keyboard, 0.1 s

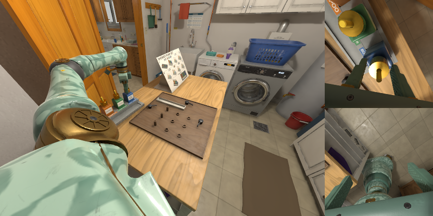R 353 225 22, 0 100 0, 57 0 -82, 110. L -238 361 639, -1 100 0, -24 0 97, 47. Base. Head 55 39. Camera 486, 0 63 78, 100 0 0

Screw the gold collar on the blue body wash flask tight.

L> x16
